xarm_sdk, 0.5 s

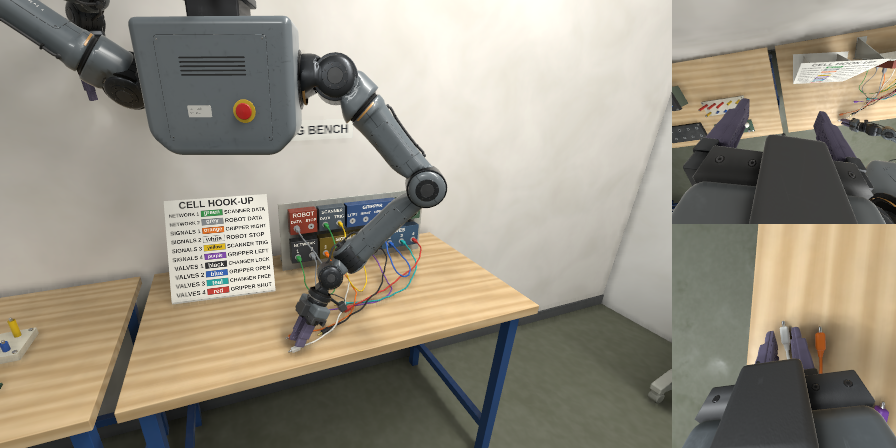R -62 -137 37, -30 44 -85, 82 57 0, 23. L 243 438 685, 10 -1 -99, 2 -100 2, 94. Base. Camera -850 -263 714, 93 2 -38, 2 -100 0
right.set_servo_cartesian([-62.0, -137.4, 36.9, 180.0, -32.0, 124.4])
right.set_gripper_position(204)
left.set_servo_cartesian([242.6, 438.2, 684.7, 179.1, -5.9, 1.0])
left.set_gripper_position(850)
base.move(0.0, 0.0, 0.0)

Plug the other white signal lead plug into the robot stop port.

right.set_servo_cartesian([-61.7, -137.6, 17.2, 180.0, -31.9, 124.4])
left.set_servo_cartesian([242.6, 438.0, 684.6, 179.0, -5.9, 1.0])
